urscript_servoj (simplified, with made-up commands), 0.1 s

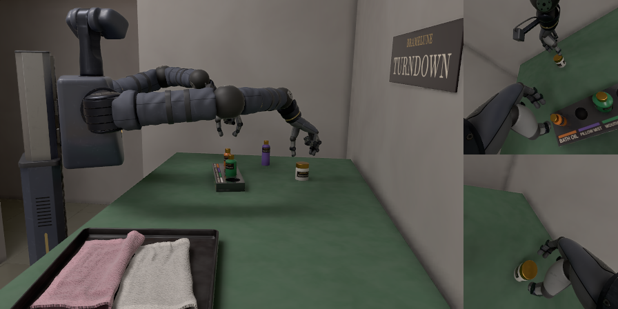R joints 96 20 -97 58 -107 60 -137, 748 -133 102, 0 0 -100, 100 2 0, 61, tips 15 9 124, 24 85 126, 7 85 125, -10 40 66, -22 39 60. L joints 106 29 -93 111 68 -79 77, 523 35 157, 0 0 -100, -99 14 0, 36, tips 15 -21 124, 24 -72 126, 6 -72 125, -10 -40 66, -21 -39 60. Torso joints 574. Base. Camera -15 -1383 404, 36 91 -21, 93 -36 1
right: servoj([1.6727, 0.3562, -1.7015, 1.0155, -1.8671, 1.0393, -2.3830])
right: rq_move(92)
right: set_thumb([0.015, 0.009, 0.124])
right: set_index([0.024, 0.085, 0.126])
right: set_middle([0.007, 0.085, 0.125])
right: set_ring([-0.010, 0.040, 0.066])
right: set_little([-0.022, 0.039, 0.060])
left: servoj([1.8415, 0.5078, -1.6317, 1.9449, 1.1866, -1.3867, 1.3482])
left: rq_move(160)
left: set_thumb([0.015, -0.021, 0.124])
left: set_index([0.024, -0.072, 0.126])
left: set_middle([0.006, -0.072, 0.125])
left: set_ring([-0.010, -0.040, 0.066])
left: set_little([-0.021, -0.039, 0.060])
set_torso([0.574])
set_base([0.000, 0.000, 0.0000])

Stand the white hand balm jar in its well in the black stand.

right: servoj([1.6613, 0.3561, -1.7052, 1.0153, -1.8758, 1.0241, -2.3800])
right: set_thumb([0.015, 0.008, 0.124])
right: set_middle([0.007, 0.086, 0.125])
right: set_little([-0.021, 0.039, 0.059])
left: servoj([1.8411, 0.5090, -1.6315, 1.9452, 1.1868, -1.3860, 1.3477])
left: rq_move(159)
left: set_index([0.024, -0.073, 0.126])
left: set_ring([-0.010, -0.041, 0.065])
left: set_little([-0.022, -0.040, 0.059])
set_base([0.000, 0.000, 0.0002])
